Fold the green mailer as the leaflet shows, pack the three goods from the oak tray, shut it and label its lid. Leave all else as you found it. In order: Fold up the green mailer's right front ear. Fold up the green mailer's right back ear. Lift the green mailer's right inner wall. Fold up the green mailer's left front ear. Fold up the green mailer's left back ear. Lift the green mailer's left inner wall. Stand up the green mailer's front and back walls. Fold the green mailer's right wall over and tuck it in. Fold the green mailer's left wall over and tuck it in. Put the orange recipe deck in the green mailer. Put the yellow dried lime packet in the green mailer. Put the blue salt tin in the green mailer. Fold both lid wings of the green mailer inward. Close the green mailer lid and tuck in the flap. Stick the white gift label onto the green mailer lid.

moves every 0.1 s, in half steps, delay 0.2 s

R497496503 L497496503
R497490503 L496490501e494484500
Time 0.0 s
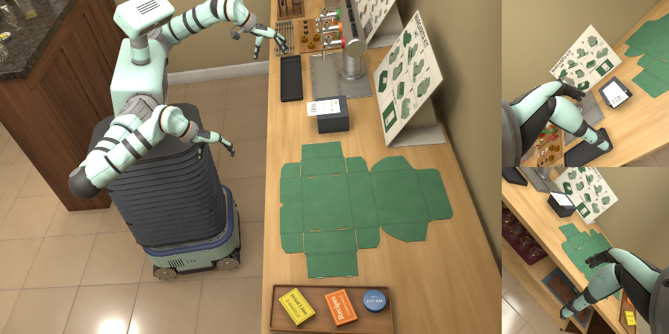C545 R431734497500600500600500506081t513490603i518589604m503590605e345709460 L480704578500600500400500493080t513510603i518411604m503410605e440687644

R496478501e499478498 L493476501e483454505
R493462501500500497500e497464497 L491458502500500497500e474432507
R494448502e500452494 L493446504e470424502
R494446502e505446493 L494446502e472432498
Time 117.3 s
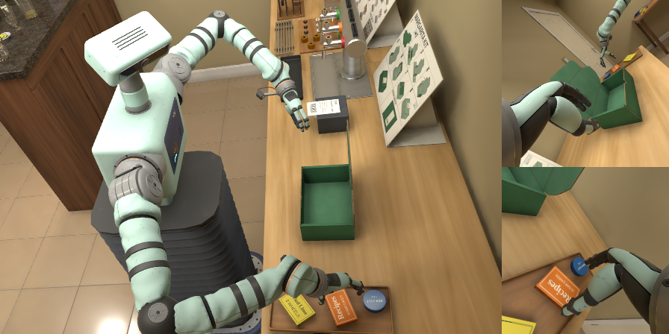C545 R508760384505600500597495524081t512492604i518587605m503587606e416706352 L497738520519590461463543582028t513480604i518440605m503440605e438687610

R500556500i500496500
R498552501t500505500i500497500m500496500
R497542500t500504500i500497500m500496500
R497528500t500503500i500496500m500496500
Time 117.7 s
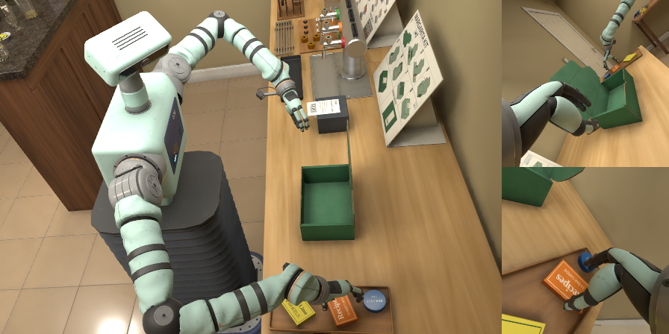C545 R508772385504600500597496524069t512500605i518582606m503583606e416713355 L497738519519590461463543582028t513480604i518440605m503440605e438687610

R498516501t500504500m500496500
R498508501t500504500i500497500m500496500
Ri500497500m500495500
Rt501505500i500497500m500495500
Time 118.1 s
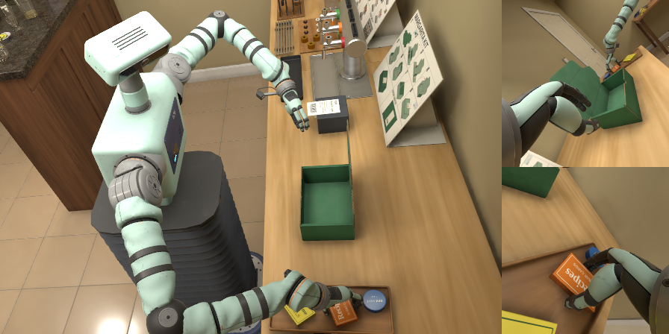C545 R508776385504600500597496524062t512503605i518578606m503578606e416716356 L497738520519590461463543582028t513480604i518440605m503440605e438687610

Ri500497500m500495500
Rt501505500i500497500m500495500
Ri500497499m500495499
Rt501506500i500497499m500495499
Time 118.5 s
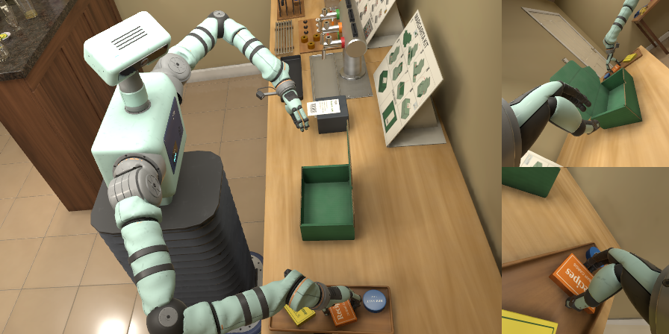C545 R508776385504600500597496524057t512503604i518574606m503572606e416716356 L497738520519590461463543582028t513480604i518440605m503440605e438687610

Rt501501500i500496500m500500499
Ri500494500m500501500
R497494500
R497486500t501507500i500498500m500498500
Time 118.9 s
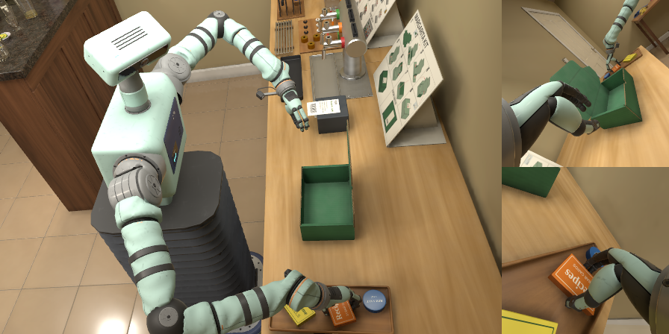C545 R508776385504600500597496524055t512502604i518569605m503571605e416716356 L497738520519590461463543582028t513480604i518440605m503440605e438687610

R498468501t501514500i500496500m500496500
R498452501t501519499i500492499m500495499
R497440500i500490499m500495499
R498436501t500517499i500488499m500493499
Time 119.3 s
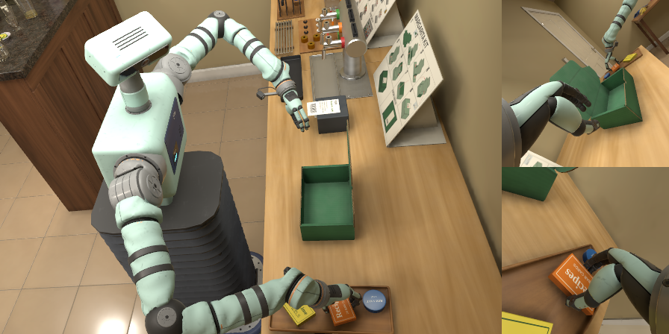C545 R508769385505600500597495524052t513505604i518570605m503570605e416712354 L497738519519590461463543582028t513480604i518440605m503440605e438687610

R498458501
hold
hold
hold
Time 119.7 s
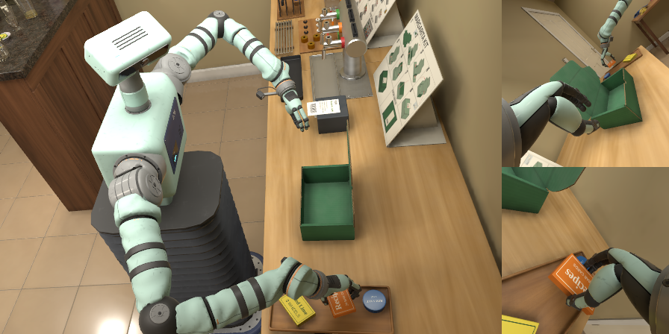C545 R508762385505600500597496524052t512505604i518569605m503569605e416707353 L497738520519590461463543582028t513480604i518440605m503440605e438687610

hold
R488482532500506500500
R477466568500512500500
R470456590498516501500
R468454603498518501500e529522515
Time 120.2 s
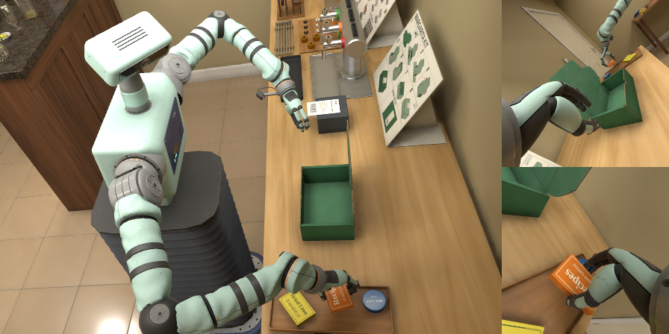C545 R506759392505600500598496520052t512505604i518569605m503569605e416707353 L497738519519590461463543582028t513480604i518440605m503440605e438687610

R470456609500518500500
R479464609502516499500
R490476610501514502500
R500486609501512502500
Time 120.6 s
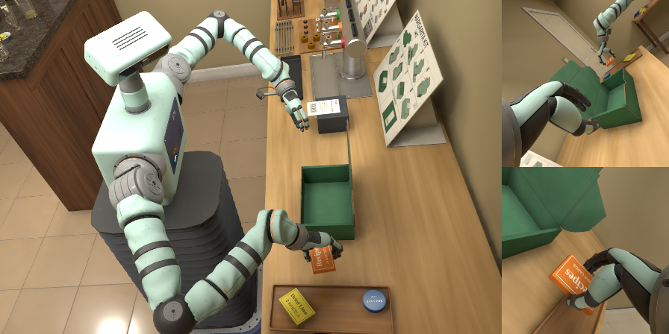C545 R500750415505600499600495507052t512505604i518569605m503569605e425713358 L497738520519590461463543582028t513480604i518440605m503440605e438687610

R509494607500508500500
R516502606500506500500
R519504603500506500500
R519504603500506500500
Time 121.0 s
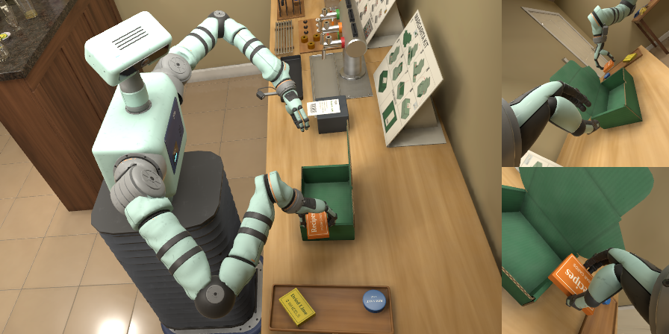C545 R502750439504600498600496499052t512505604i518569605m503569605e444722374 L497738520519590461463543582028t513480604i518440605m503440605e438687610

R517504605502506499500
R516506603502506499500
R517508602500506500500
R515512596500506500500
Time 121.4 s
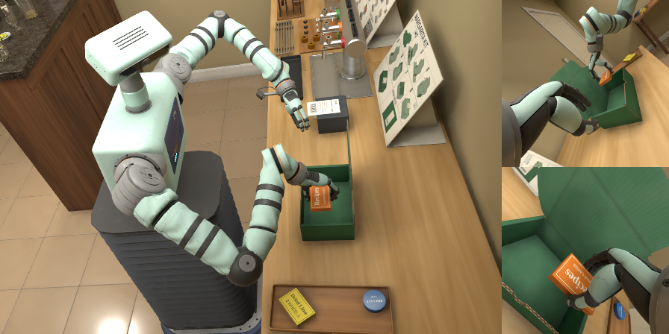C545 R507751462504600498600496494052t512505604i518569605m503569605e456727396 L497738520519590461463543582028t513480604i518440605m503440605e438687610

R506532574502504499500
R497556548
R490568522503502500500
R487568503e487518501
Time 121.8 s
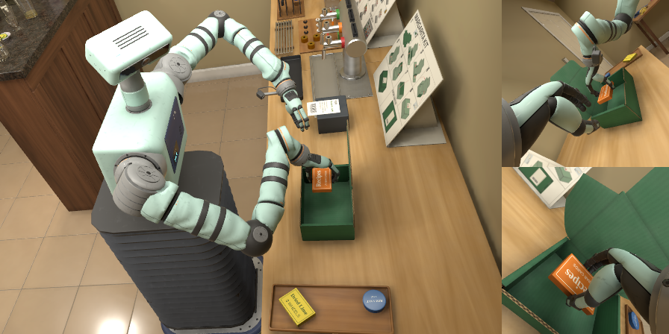C545 R508761481504600497600496491052t512505604i518569605m503569605e459730413 L497738520519590461463543582028t513480604i518440605m503440605e438687610

R489558496e489512494
R493546495e492510497
R495536497e493508498
R496528498e494506500
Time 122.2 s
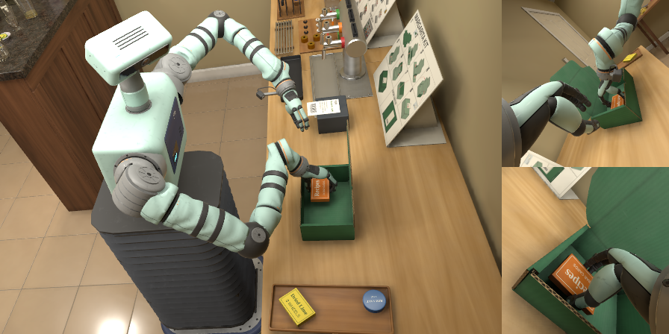C545 R507774481504600498599496490052t512505604i518569605m503569605e457733413 L497738520519590461463543582028t513480604i518440605m503440605e438687610

R499516498
hold
hold
hold
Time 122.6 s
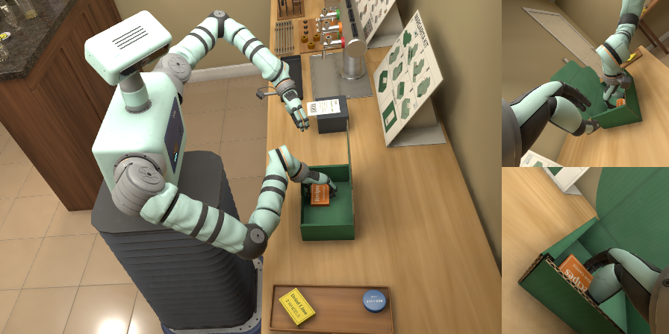C545 R506777481504600498599496490052t512505604i518569605m503569605e456734413 L497738520519590461463543582028t513480604i518440605m503440605e438687610

Rt501513500i499492500m501496500
R497500497t500505500i500497500m500499500
Rt500499500i500501500m500501500
Ri500501500m500501500
Rt500498500i500502500m500502500
Rt500497500i500502500m500502500
Rt500494500i500507500m500507500
Rt501488500i500512500m500512500
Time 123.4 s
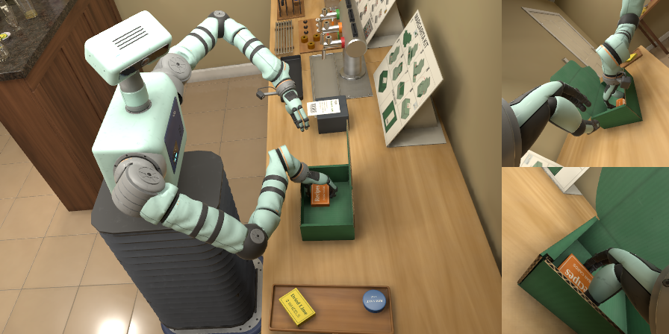C545 R507777481503600498599496490056t512503604i518572605m503572605e456734413 L497738520519590461463543582028t513480604i518440605m503440605e438687610

Rt501484498i500511500m500514500
Rt501485496
Rt501490496i500504499
hold
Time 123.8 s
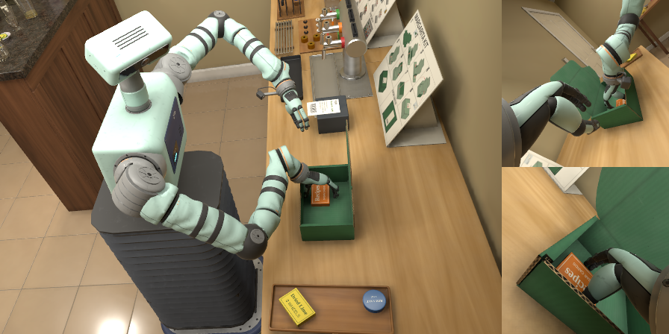C545 R506777481503600498599496490081t513487602i518585605m503587605e456734413 L497738520519590461463543582028t513480604i518440605m503440605e438687610

Rt501498499
Rt501500500
R499496498t500502500
R500494497t500504502
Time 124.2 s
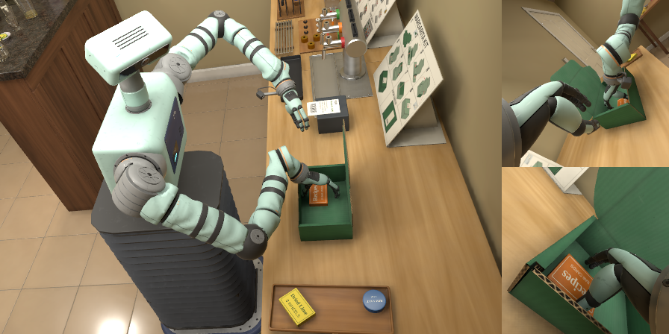C545 R506777481504600498599496490081t514484601i518587605m503587605e456734413 L497738520519590461463543582028t513480604i518440605m503440605e438687610

R503488497t499506503
R509468498t500506502
R511448498t499503501
R513432497
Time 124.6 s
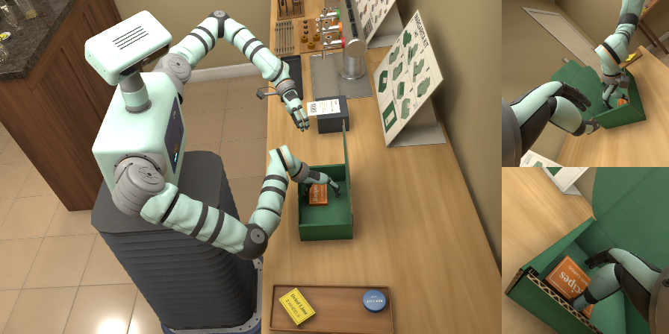C545 R508774481504600498599496490081t513490603i518587605m503587605e457733413 L497738520519590461463543582028t513480604i518440605m503440605e438687610

R513420497e523472501
R504420499e522472504
R496426493499498498500
R487452458499494498500
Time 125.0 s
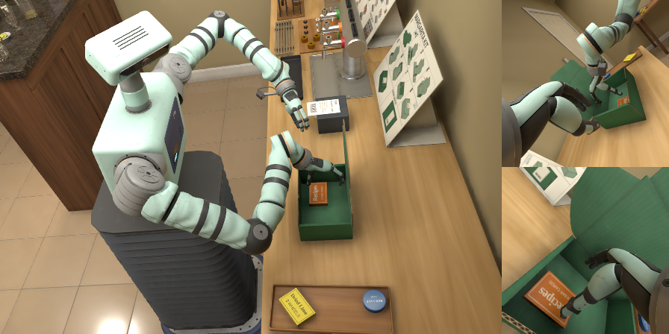C545 R510756480504600498599496491081t513491604i518587605m503587605e461728413 L497738520519590461463543582028t513480604i518440605m503440605e438687610

R481478424500490500500
R478490405500488500500
R478492399500486500500
R480490401500486500500
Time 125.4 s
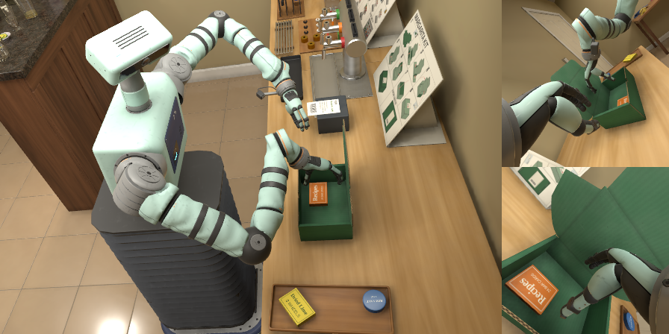C545 R507751467505600499600495497081t513491604i518587605m503587605e457727399 L497738520519590461463543582028t513480604i518440605m503440605e438687610

R479490404498486501500e451472402
R479492404498486501500e445466404
R478492402500486500500
R478490402500488500500
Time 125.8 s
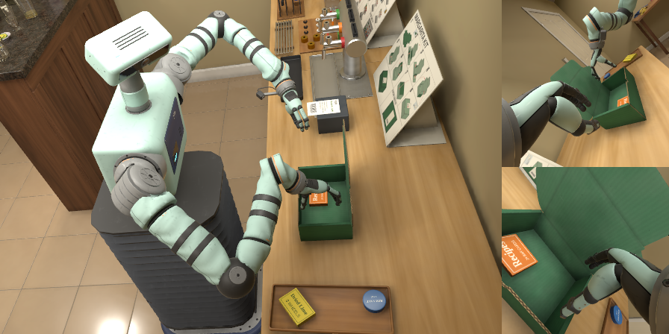C545 R502750442505600499599495510081t513491604i518587605m503587605e446722377 L497738520519590461463543582028t513480604i518440605m503440605e437687610

R478490402500486500500
R474498403498484501500
R468504403500482503500
R461514404501478502500
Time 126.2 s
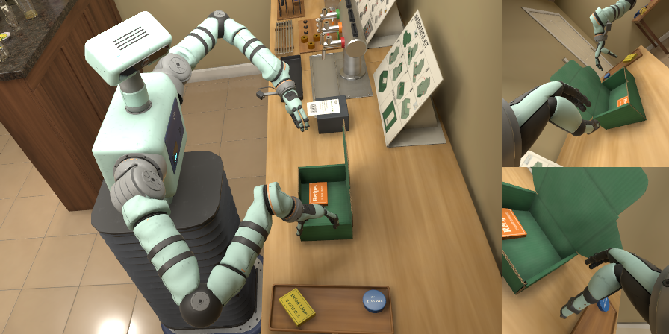C545 R498749423505600499598495520081t513491604i518587605m503587605e428712359 L497738519519590461463543582028t513480604i518440605m503440605e438687610

R452524406500476500500
R448530410500474500500
R446532414500472500500
R451528423500476500500
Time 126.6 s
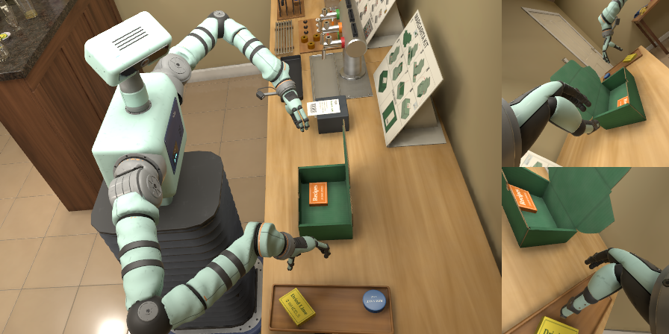C545 R488754402504600500593496537081t513491604i518587605m503587605e408696349 L497738519519590461463543582028t513480604i518440605m503440605e438687610

R463522437500480500500
R478512463
hold
hold
